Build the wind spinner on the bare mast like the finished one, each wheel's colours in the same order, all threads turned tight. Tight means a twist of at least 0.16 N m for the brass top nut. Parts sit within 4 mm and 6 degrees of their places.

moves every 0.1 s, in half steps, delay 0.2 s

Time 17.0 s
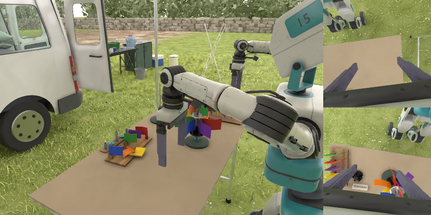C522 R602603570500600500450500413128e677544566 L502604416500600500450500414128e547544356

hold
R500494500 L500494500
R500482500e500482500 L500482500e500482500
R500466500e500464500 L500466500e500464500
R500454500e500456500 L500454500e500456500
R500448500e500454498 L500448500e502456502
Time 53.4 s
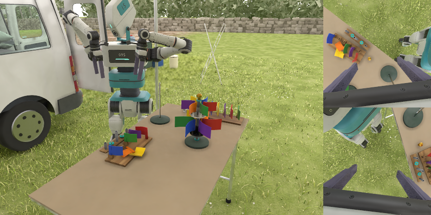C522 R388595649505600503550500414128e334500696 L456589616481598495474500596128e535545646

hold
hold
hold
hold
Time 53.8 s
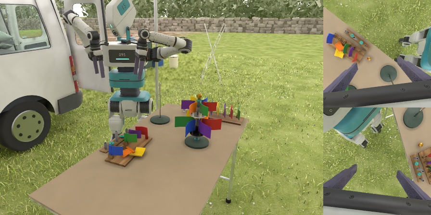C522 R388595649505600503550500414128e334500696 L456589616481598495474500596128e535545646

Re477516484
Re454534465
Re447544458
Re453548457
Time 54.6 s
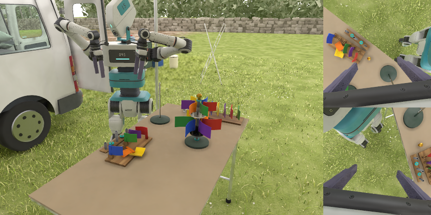C522 R388594649504600502550500414128e320515683 L456589616481598495474500596128e535545646

Re477556457
Re481558459
Re487558459
Re491558461
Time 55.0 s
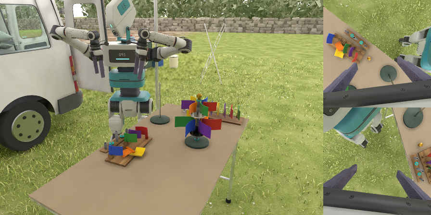C522 R388594649505600502550500414128e314527673 L456589616481598495474500596128e535545646

Re495560460
Re500556464
Re500536478
hold
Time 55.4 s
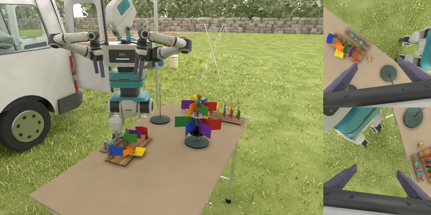C522 R388594649505600502550500414128e313537667 L456589616481598495474500596128e535545646

hold
R509512479500506494460 L519494491
R517526457501514488460 L539488479
R526536436501520480460 L560482466
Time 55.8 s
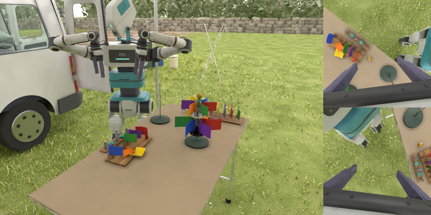C522 R388596647506600502549499413128e313543664 L457588615481598495474500596128e536546647

R529542422498524476500 L573476459
R530546416498526474460 L579472456
R532546414498528474460 L581472456
R532546412498528474460e497536492 L581474454
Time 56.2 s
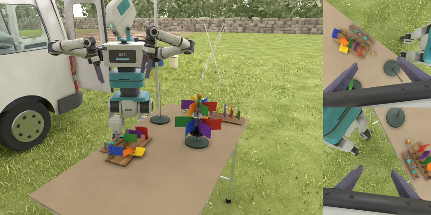C522 R394605631523597500532493406084e311552661 L472583607480598495474500596128e541548651

R532546412498526474480 L581476454
R532544412496526474500 L581474456e505492508
R532544412496528474500 L575474459e500488506
R530544412498528474500 L560480468
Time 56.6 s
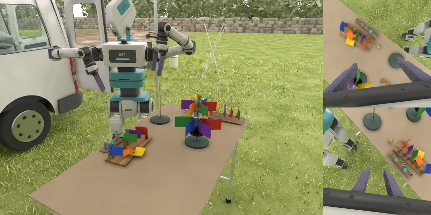C522 R401615612541591494510488401042e312560658 L491577597480598495474499597128e543548653

R530544412498528474500 L543488477
R530542410498528474500 L521494487
R530542410498528474500 L506498496e498492500
R530544410496528474500 Le500492504
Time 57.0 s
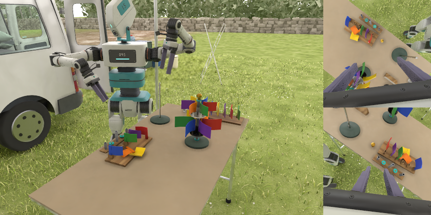C522 R408625592555582483487489401042e316570655 L500574592480598495474500597128e543546653

R530546410496528474500 L500500500
R530548410498528474500
R528552410498528474500
R526558412496526474500
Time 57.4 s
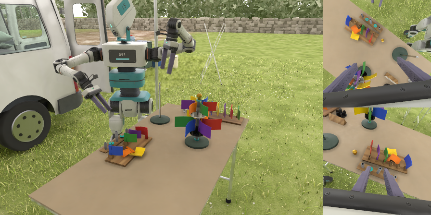C522 R414635572565570471465493407042e323582650 L501574591481598495474500596128e543545653

R524564418496524476500
R518580439497520484500
R512588463497514490500
R507578481
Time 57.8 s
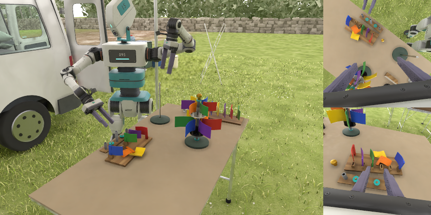C522 R419648557569560460450499413042e333593648 L501574591481598495474500596128e543545653

R504560494
R502532500
R500510500
hold
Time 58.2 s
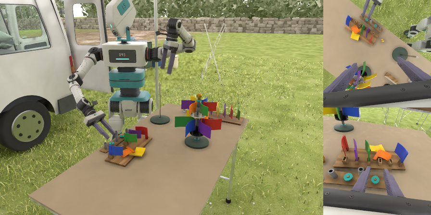C522 R420664554569557456447500415042e343605649 L501574591481598495474500596128e543545653

hold
R502520498
R504540498
R504548500
R500544498
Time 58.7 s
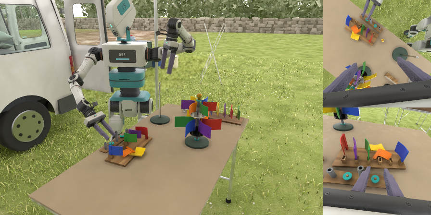C522 R420667553569557456446500416042e347607649 L501574592481598495474500596128e543545653

R500526500
R500508500
hold
hold
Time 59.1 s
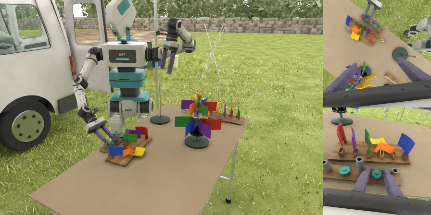C522 R420675553569557456447500415042e351610650 L501574591481598495474500596128e543545653

R500500500502500500460
R500500500500500500460
R502500500500500500460
R500500500
hold
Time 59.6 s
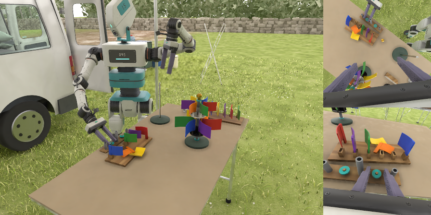C522 R420675553569557456447500416042e352610650 L501574591481598495474500596128e543545653

R500500500500500500471
hold
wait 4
R500474500
R500446500
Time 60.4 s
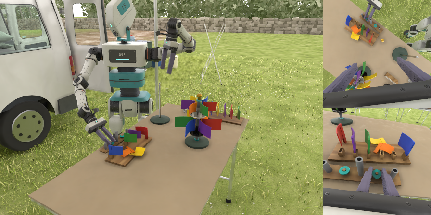C522 R420675553569557456446500416029e352610650 L501574591481598495474500596128e543545653

R498422500500496500500
R502408506500492500500
R513406519500484500500
R529414536500476500500
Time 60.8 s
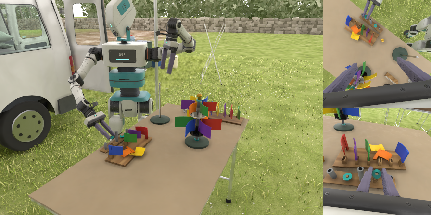C522 R420659553570557458448500414029e342602648 L501574591481598495474500596128e543545653

R546428553500472498500
R557440566500474498500e484470495
R561446572500476500500e488472495
R561448574500476500500e494478494
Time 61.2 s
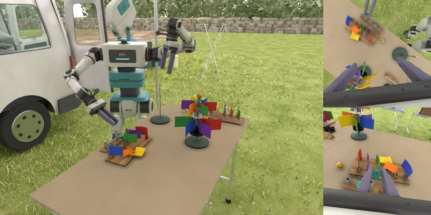C522 R430642565577557471465500406029e337595647 L501574591481598495474500596128e543545653

R561452574502476500500
R561454574502476500500
R563452574500476498500
R563454576500476498500
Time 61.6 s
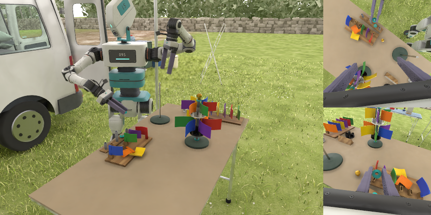C522 R443631581581558486483500402029e337590645 L501574591481598495474500596128e543545653

R563452576500476500500
R561454576500478500500
R561454576500478500500
R561454574502478500500
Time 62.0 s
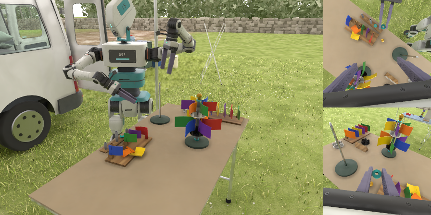C522 R457621598582557500500499400029e341585642 L501574591481598495474500596128e543545653

R561452574502476498500
R559454574500476498500
R559456576500478500500
R561456576500478500500
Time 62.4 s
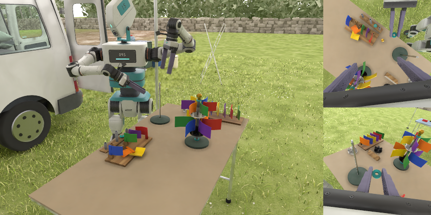C522 R471610615581557515518500402029e350581639 L501574591481598495474500596128e543545653

R561458576500478500500
R561462576500478500500
R561470578500476498500
R559484574500478498500
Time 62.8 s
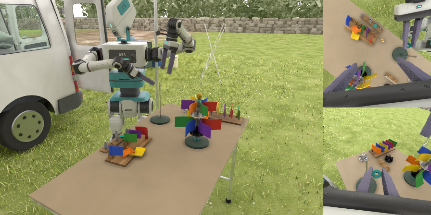C522 R484601632577557528534500406029e362576637 L501574591481598495474500596128e543545653

R544508553500484500500
R524526528500492500500
R507522512
R500508504e498500500
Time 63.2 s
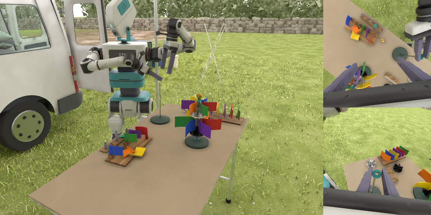C522 R494602644573557537546500411029e373577637 L501574592481598495474500596128e543545653

Re500490498
R500500498500498500500
hold
R500500500500500500500
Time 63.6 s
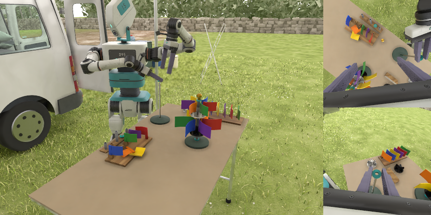C522 R494603644573557538546500411029e373577637 L501574592481598495474500596128e543546653

hold
hold
hold
R498504500
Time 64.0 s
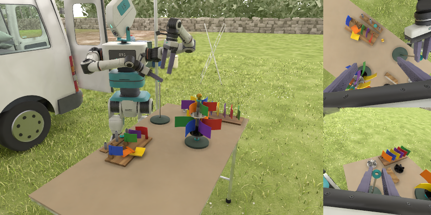C522 R494603644573557538546500411029e373577637 L501574591481598495474500596128e543546653

R498508502
R498510502
R500510500
R500510498
R500510498
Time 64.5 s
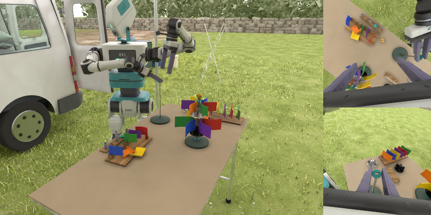C522 R494605645573557538546500411029e373578637 L501574591481598495474500596128e543546653

R500510500
R500510500
R500510500
R500510500
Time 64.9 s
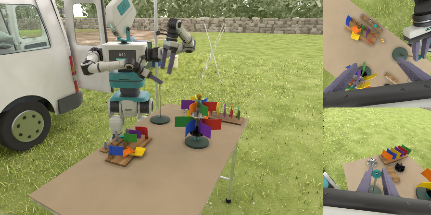C522 R494607645573557538546500411029e372579637 L501574591481598495474500596128e543546653

hold
R500502500
hold
hold
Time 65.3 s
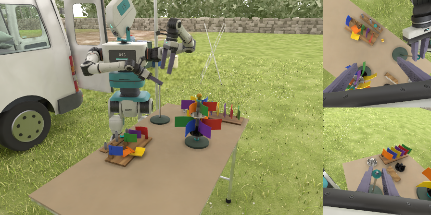C522 R494609644573557538546500411029e372580637 L501574591481598495474500596128e543546653

R500524500
R500552500
R500574500
R500586500
R500592500
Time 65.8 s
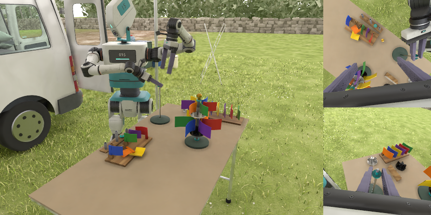C522 R494614645573557538546500411029e372583638 L501574591481598495474500596128e543546653

R500594500
R500592500
R500592500
R500592500
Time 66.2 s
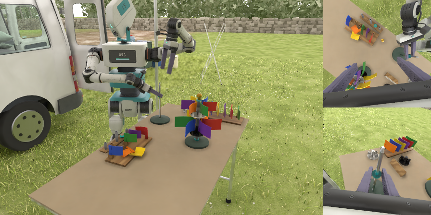C522 R494637645573557538547500411029e373597642 L501574591481598495474500596128e543546653

R500594498
R500592498
R500590500
R500574500
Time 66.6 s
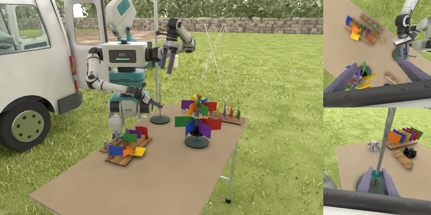C522 R494658644573557538547500412029e377608648 L501574591481598495474500596128e543546653

R500556500
R500530500
hold
hold
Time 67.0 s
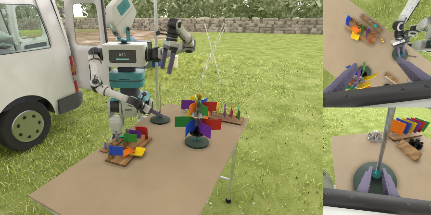C522 R494672644573557538547500411029e380613652 L501574591481598495474500596128e543546653

hold
R500500500500500500500
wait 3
R500500500500500500513
hold
hold
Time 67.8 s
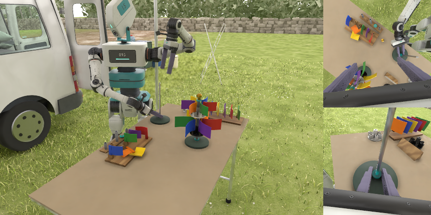C522 R494672645573556538546500411029e380614652 L501574591481598495474500596128e543546653

hold
hold
hold
R481488489498500502500
R460472475498502502500
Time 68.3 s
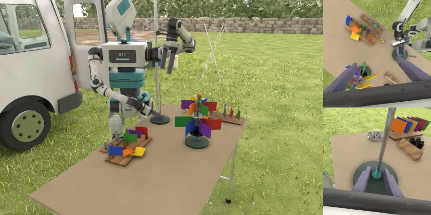C522 R494672645573556538546500411042e380614652 L501574591481598495474500596128e543546653

R441462456500506500500
R432460443502512502500
R429464429502520502500
R430472421500526502500
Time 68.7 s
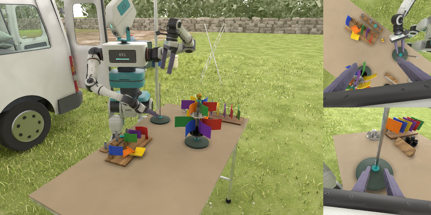C522 R482665635574558534542500409042e368610648 L501574591481598495474500596128e543546653

R432478414500530504500
R436482410502532506500
R436484408502534504500
R436486408500534504500
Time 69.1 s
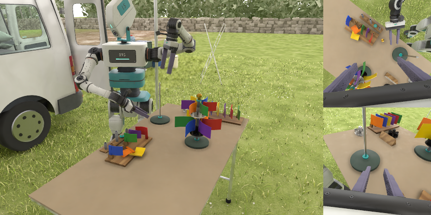C522 R467660617578560517520502402042e353605646 L501574591481598495474500596128e543546653

R438490408500536506500
R438492408502536506500
R438490408500536506500
R438490408500536506500
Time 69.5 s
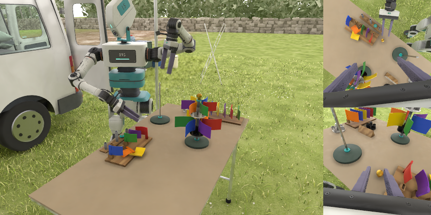C522 R453657596578563496493503400042e344600646 L501574591481598495474500596128e543546653

R436492410500536504500
R436492408500536504500
R436492408500536506500e493470492
R436494410500536506500e499464488
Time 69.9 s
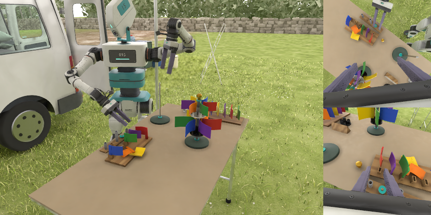C522 R440655578572565478469503405042e340596646 L501574591481598495474500596128e543546653

R434496410500538506500e507474487
R434502410500538506500e515482489
R436512410500536506500
R438522416500534506500
